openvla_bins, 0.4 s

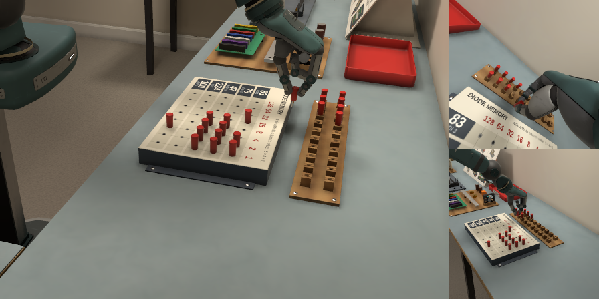R 121 -105 906, -4 86 51, 95 19 -26, 0, tips 15 37 124, 17 57 125, 7 44 68. Camera 447, 4 -86 -51

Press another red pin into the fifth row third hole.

58 121 133 127 135 133 0 128 128 128 128 128 128 128 128 125
